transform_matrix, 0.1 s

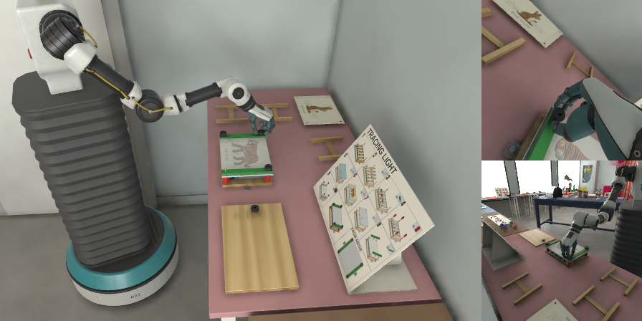R 625 -321 78, 0 0 -100, 97 -26 0, 21, tips 15 27 125, 24 63 126, 6 63 126, -10 40 66, -21 39 59. Base. Camera 51 -1410 906, 32 71 -62, 91 -40 1
matrix: 0.256 0.967 0.003 0.625 0.967 -0.256 -0.004 -0.321 -0.003 0.004 -1.000 0.078; gripper: 0.021; thumb: 0.015 0.027 0.125; index: 0.024 0.063 0.126; middle: 0.006 0.063 0.126; ring: -0.010 0.040 0.066; little: -0.021 0.039 0.059
base: 0.000 0.000 0.000

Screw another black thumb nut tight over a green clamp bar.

matrix: 0.256 0.967 0.002 0.625 0.967 -0.256 -0.004 -0.321 -0.003 0.003 -1.000 0.077; gripper: 0.006; thumb: 0.015 0.031 0.123; index: 0.024 0.060 0.124; middle: 0.006 0.060 0.125; ring: -0.010 0.041 0.066
